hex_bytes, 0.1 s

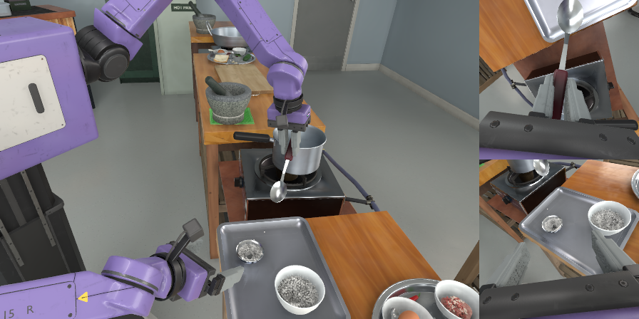R -32 499 405, 52 54 66, 79 0 -62, 94. L 144 430 711, 15 99 5, -88 11 45, 20. Camera 661, 2 55 84, 100 -3 0

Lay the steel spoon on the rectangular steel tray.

8008008008008008000008CC7A18C87CD91183BFFF
